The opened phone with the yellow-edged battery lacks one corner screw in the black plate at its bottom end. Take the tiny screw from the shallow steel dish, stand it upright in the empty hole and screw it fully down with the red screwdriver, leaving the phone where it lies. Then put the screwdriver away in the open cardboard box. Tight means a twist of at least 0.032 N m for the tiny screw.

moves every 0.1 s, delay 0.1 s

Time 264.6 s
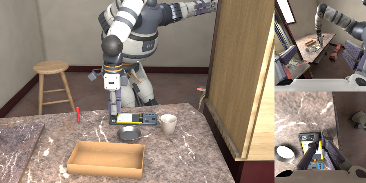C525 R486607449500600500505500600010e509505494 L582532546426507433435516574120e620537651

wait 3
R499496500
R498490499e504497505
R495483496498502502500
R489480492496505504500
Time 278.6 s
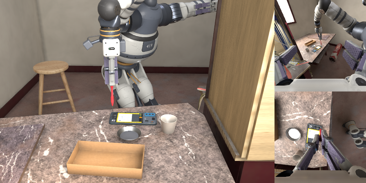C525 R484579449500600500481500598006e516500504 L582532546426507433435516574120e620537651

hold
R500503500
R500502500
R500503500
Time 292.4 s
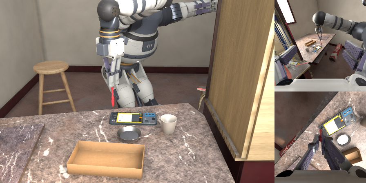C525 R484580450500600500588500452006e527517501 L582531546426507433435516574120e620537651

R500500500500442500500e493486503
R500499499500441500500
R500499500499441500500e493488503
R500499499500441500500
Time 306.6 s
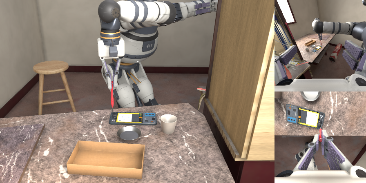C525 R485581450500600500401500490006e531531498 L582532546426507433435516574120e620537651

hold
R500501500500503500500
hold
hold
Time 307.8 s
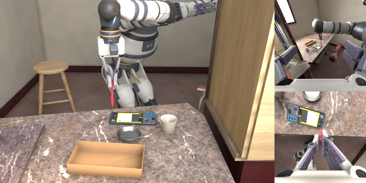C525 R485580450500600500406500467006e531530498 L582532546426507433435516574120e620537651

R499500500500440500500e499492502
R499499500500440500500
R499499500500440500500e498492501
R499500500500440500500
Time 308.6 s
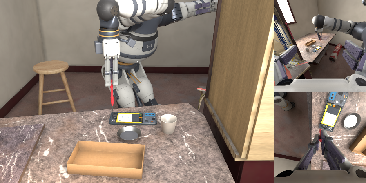C525 R484580450500600500537500407006e529522500 L582532546426507433435516574120e620537651

R500499499500440500500
R500500499500440500500e496488503
R500500499500440500500
R500500499499440500500e495488503
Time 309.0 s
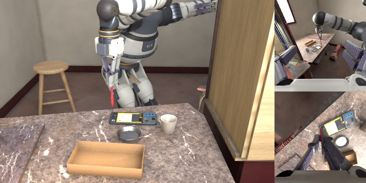C525 R484580450500600501593500462006e527517501 L582532546426507433435516574120e620537651

R500499500499440500500
R500500499500440500500e493486503
R500500499500440500500
R500500499500440500500e491485503
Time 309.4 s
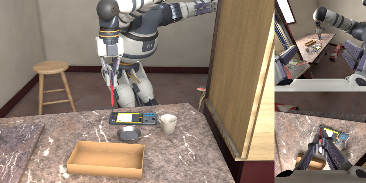C525 R484580449500600500591500540006e524511502 L582532546426507433435516574120e620537651

R501499499500440500500
R501499499500440500500e491486504
R501500499500440500500
R501500501499440500500e489485504
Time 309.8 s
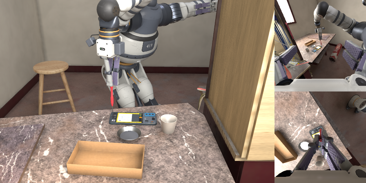C525 R484580449500600500534500594006e520505503 L582532546426507433435516574120e620537651

R502499501499444500500
R501499500500463500500
R501500500500483500500
hold
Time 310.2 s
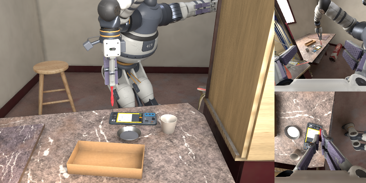C525 R484580449500600500472500596006e516500504 L582532546426507433435516574120e620537651

hold
hold
R500501500
R500503500
R500504500
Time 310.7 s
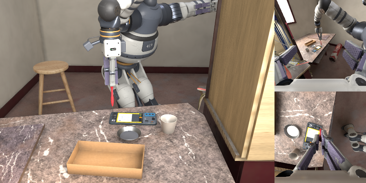C525 R484580449500600500471500596006e516499505 L582532546426507433435516574120e620537651

R500504500500501500500
R500502500500508500500
R500501500500516500500
R500501500500527500500e509510498
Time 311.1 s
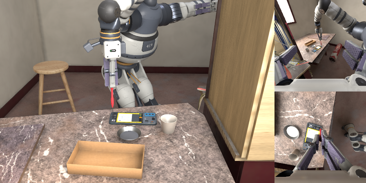C525 R484581449500600500474500597006e516500504 L582532546426507433435516574120e620537651

R499501500500537500500
R499501500500548500500e512516496
R499501500501555500500
R499501500501559500500e512518496
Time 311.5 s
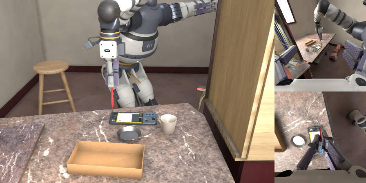C525 R484581449500600500520500598006e519504503 L582532546426507433435516574120e620537651

R499501501500560500500
R499501501500560500500e511517497
R499501501500560500500
R500501501501559500500e509517496
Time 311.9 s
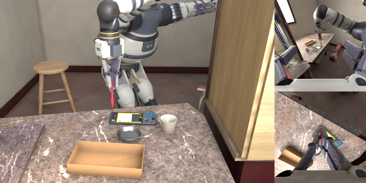C525 R484581449500600500584500554006e523510502 L582532546426507433435516574120e620537651

R500501501501560500500
R500501501500560500500e508517497
R500501501500560500500
R500501501500560500500
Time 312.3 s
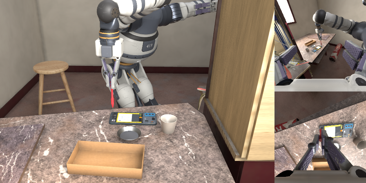C525 R484581450500600500598500478006e527516501 L582532546426507433435516574120e620537651

R500501501501560500500e505514497
R500501500501560500500
R501501500500557500500e505514498
R501501500500545500500
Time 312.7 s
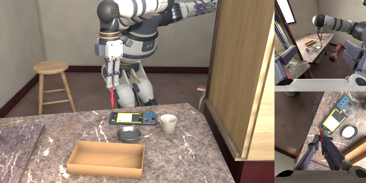C525 R484581450500600500551500414006e529521500 L582532546426507433435516574120e620537651

R501501500500531500500
R500501500500522500500
R500501500500520500500
R500501500500519500500e502506499
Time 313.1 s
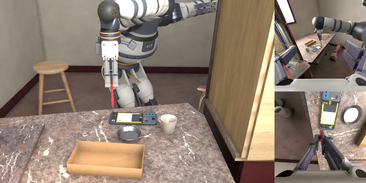C525 R484581450500600500505500400006e530523500 L582532546426507433435516574120e620537651

R500501500500522500500
R501501500500534500500
R501501500500548500500e502510498
R501501499500557500500
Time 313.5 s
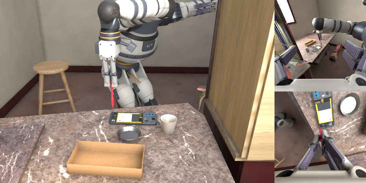C525 R484581450500600500472500404006e530525500 L582532546426507433435516574120e620537651

R501501499500557500500e502513497
R500501499500545500500
R500501500500531500500
R500501499500523500500
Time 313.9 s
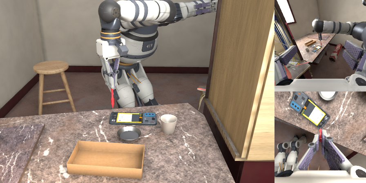C525 R485581450500600500416500445006e531529499 L582532546426507433435516574120e620537651

R500501499500520500500
R500501499500520500500
R500501500500522500500e501505499
R500501499500534500500
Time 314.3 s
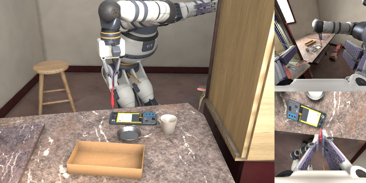C525 R485581450500600500404500472006e531530499 L582532546426507433435516574120e620537651

R500501499500545500500e500510497
R500500499500535500500
R500501500500517500500
R500501500
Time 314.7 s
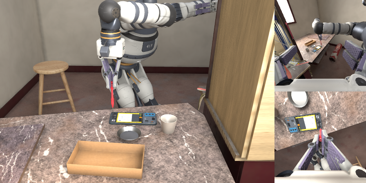C525 R485581450500600500402500520006e531533498 L582532546426507433435516574120e620537651

hold
hold
R500498500
R500496500500496500500
R500496500500477500500
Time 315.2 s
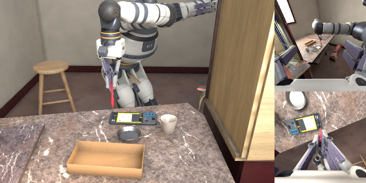C525 R485581450500600500403500523006e531533498 L582532546426507433435516574120e620537651

R500498501500456500500e499493501
R500500501500444500500
R500500501500440500500e500492503
R500500501500440500500
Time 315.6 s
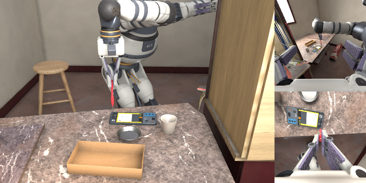C525 R485580450500600500403500476006e531530498 L582531546426507433435516574120e620537651

R499500501500440500500e499490503
R499500501500440500500
R499500500500440500500e499491503
R499499500500440500500
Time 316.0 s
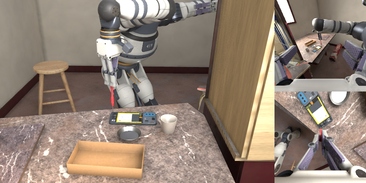C525 R484580450500600500450500414006e530526500 L582532546426507433435516574120e620537651

R499499500500440500500e497489502
R499500500500440500500
R499500500500440500500e497490502
R499500499500440500500
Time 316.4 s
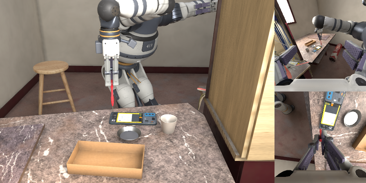C525 R484580450500600500528500404006e529521500 L582531546426507433435516574120e620537651

R499500499500440500500e496488503
R500500499500440500500
R500500500500440500500e495488503
R500499499500440500500
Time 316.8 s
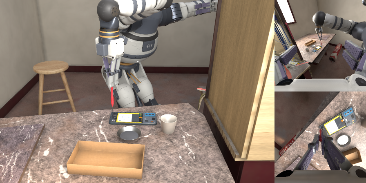C525 R484580450500600500589500454006e527516501 L582532546426507433435516574120e620537651

R500500499500440500500e493487502
R500499499500440500500
R500500499500440500500e492486503
R501499499499440500500
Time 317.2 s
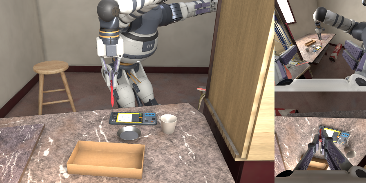C525 R484580450500600501595500532006e524511502 L582532546426507433435516574120e620537651

R501500499500440500500e491486503
R501499500500440500500
R501500500500440500500e488485503
R501500500500440499500
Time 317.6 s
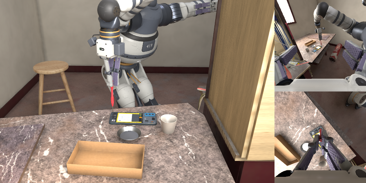C525 R484580449500600500543500590006e520505503 L582532546426507433435516574120e620537651

R501500500500443500500e487485503
R501499500499462500500
R501500500500483500500
hold
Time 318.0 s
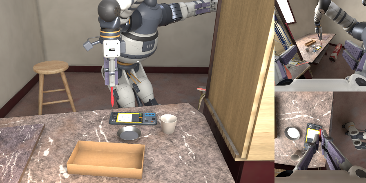C525 R484580449500600500473500596006e515499505 L582531546426507433435516574120e620537651

hold
hold
R500501500
R500503500
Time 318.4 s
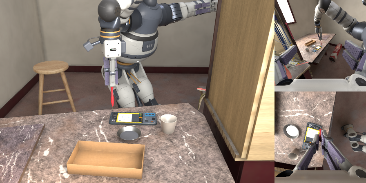C525 R484580449500600500470500596006e515499504 L582532546426507433435516574120e620537651

R500504500
R500504500499501500500
R499502500499508500500
R499502499500516500500e506507498
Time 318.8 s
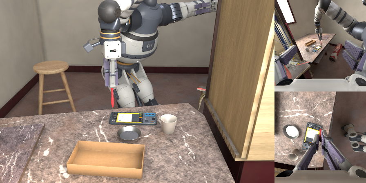C525 R484581449500600500472500596006e515499504 L582532546426507433435516574120e620537651

R499502499500527500500
R500502500500537500500
R499502500500548500500e512515497
R499502500501555500500
